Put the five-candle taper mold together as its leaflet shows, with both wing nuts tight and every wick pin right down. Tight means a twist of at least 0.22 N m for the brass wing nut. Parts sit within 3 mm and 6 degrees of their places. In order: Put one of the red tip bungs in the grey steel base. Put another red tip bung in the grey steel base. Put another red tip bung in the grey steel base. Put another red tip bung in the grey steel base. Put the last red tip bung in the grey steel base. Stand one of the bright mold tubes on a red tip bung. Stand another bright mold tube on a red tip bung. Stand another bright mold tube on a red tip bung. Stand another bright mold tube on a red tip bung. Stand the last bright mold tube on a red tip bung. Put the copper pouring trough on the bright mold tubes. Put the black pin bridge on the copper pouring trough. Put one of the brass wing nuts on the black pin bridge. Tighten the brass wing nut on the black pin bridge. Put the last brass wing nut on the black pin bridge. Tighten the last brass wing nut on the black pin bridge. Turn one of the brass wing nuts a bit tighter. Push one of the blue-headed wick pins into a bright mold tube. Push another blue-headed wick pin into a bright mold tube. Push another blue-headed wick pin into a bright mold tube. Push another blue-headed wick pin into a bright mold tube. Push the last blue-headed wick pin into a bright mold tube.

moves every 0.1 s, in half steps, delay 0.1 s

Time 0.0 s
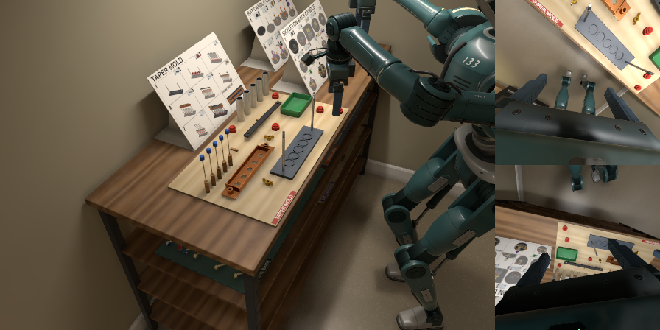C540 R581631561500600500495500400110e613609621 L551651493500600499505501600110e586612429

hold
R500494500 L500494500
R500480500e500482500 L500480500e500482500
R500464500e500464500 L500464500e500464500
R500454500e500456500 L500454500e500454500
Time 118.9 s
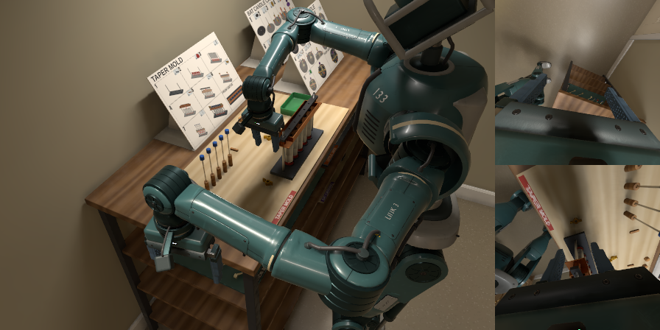C540 R504683482511598516416500555050e530614540 L463661361501600499405501530110e529617329

R498596502
R500580502
R500556500
R500526500
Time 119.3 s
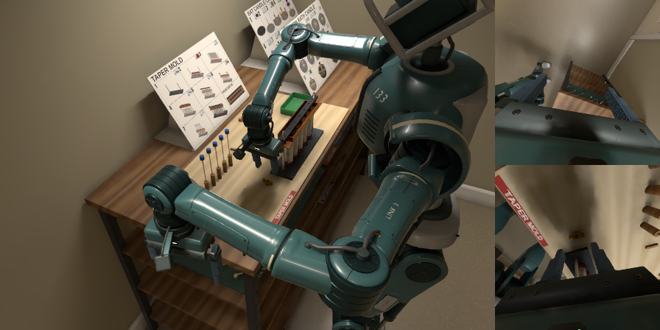C540 R503703482511598516417501555050e528624537 L463661361501600500405501530110e529617329

hold
hold
R500512500500502500500
R500526500500506500500
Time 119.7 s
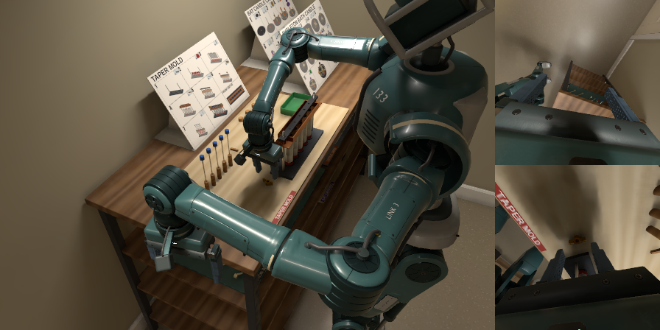C540 R503706482511598515416501555050e528626537 L463661361501600500405501530110e529617329

R502536500
R500538500500504502500
R500532502
R500520500500500500500
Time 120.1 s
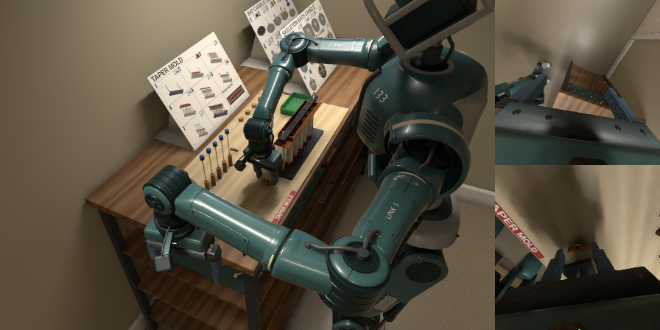C540 R503713482511598515418500558050e528630536 L463661361501600500405501530110e529617329

hold
R500502500
hold
R500500500500500500476
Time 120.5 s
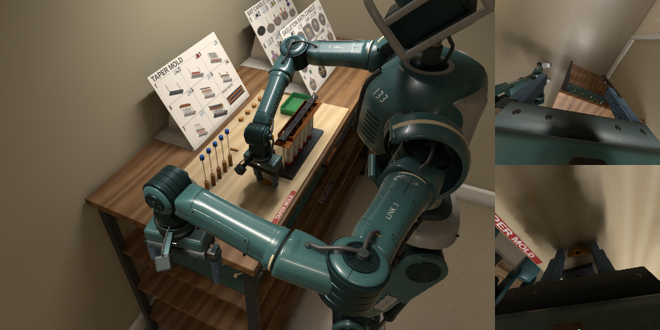C540 R503716482511598515418500558050e528631536 L463661361501600500405501530110e529617329

hold
hold
hold
hold
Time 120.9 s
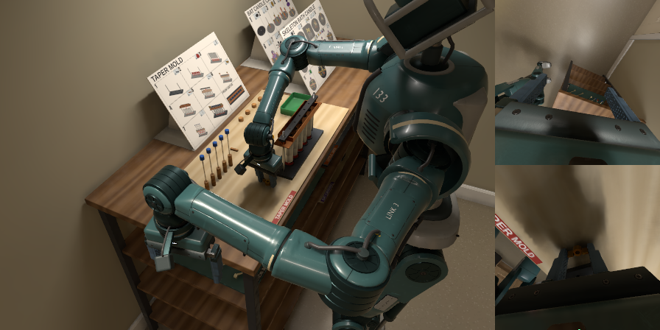C540 R503716482511598515418500558037e528631536 L463661361501600500405501530110e529617329

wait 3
R500488500
R500472500500498500500
R503446504500492500500
R507426507500486500500
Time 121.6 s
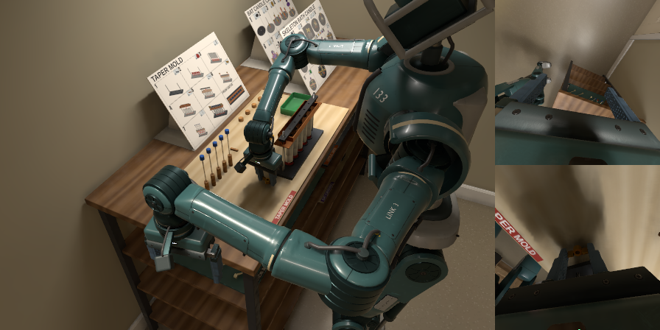C540 R503712482511598515418500557037e528628537 L463661361501600500405501530110e529617329

R510410510500478500500
R512404510500472498500
R512400512502470500500e515438518
R515400514502468500500e520438519
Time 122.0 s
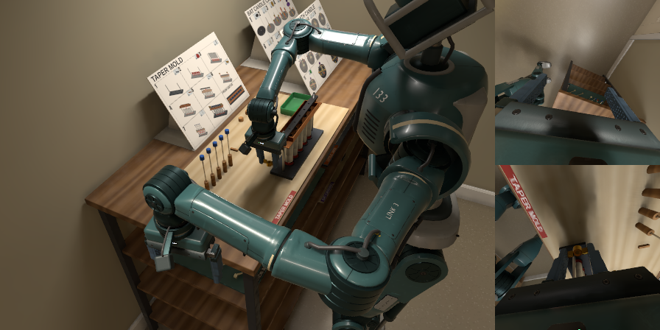C540 R505695484508598516410500544037e530619541 L463661361501600500405501530110e529617329

R517402515500460498500e524444522
R522406519500452498500
R524418520502446500500
R524434522502440500500
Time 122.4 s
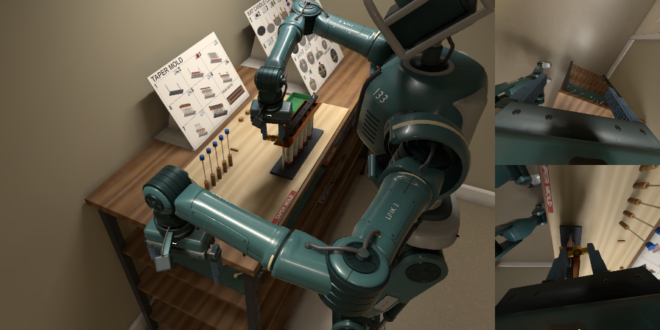C540 R509673487503598519401500515037e536606546 L463661361501600500405501530110e529617329

R525466524500438500500
R524498522500442498500
R522520519500452498500
R517524513500462500500
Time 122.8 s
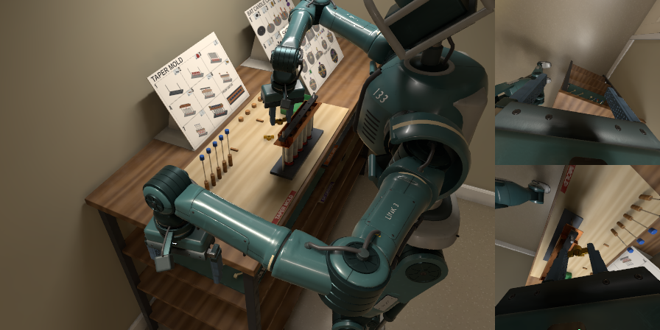C540 R514665492494598518405500470037e542604553 L463661361501600500405501530110e529617329

R509516506500478500500
hold
hold
hold
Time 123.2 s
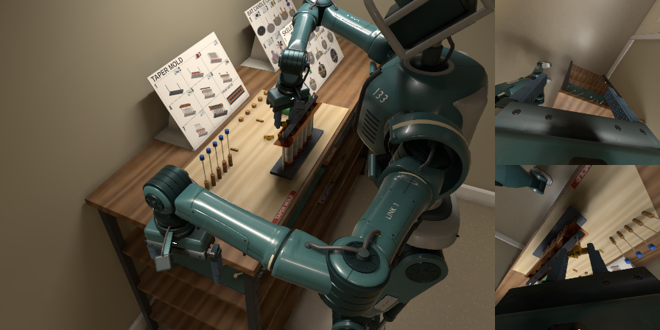C540 R517668494491598517412500453037e544606556 L463661361501600500405501530110e529617329

R500502500
R500506500
R498510500
R498512500
R500510500
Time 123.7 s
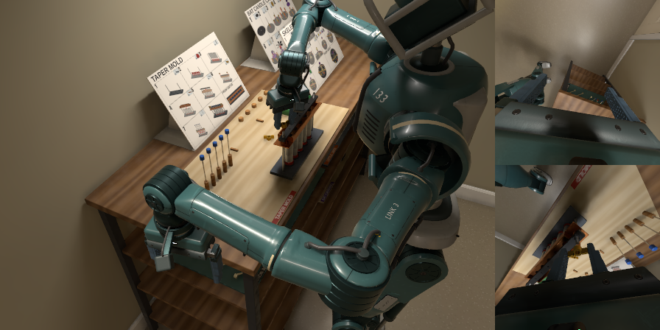C540 R517670494492598517411500454037e544607556 L463661361501600500405501530110e529617329

R500510500e500496498
R500510500
R500510500
R500510500
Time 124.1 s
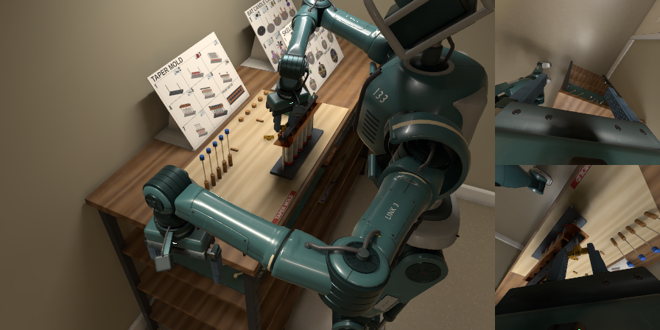C540 R516672494491598517411500454037e543607556 L463661361501600500405501530110e529617329

R500510500
R500510498
R500510498
R500510500
